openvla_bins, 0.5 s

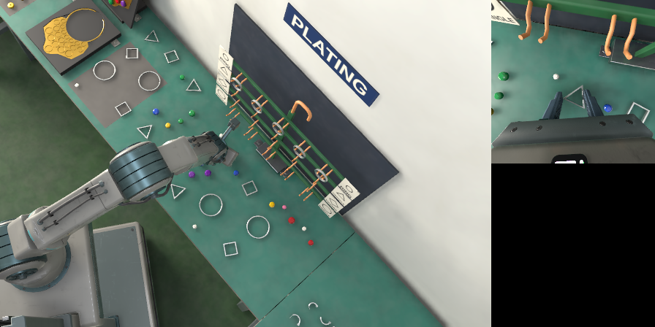R -68 -39 1542, 10 0 99, 84 54 -9, 41. Base. Camera 1485, 9 -30 -95

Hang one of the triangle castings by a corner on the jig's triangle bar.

155 151 97 161 189 122 69 128 128 128
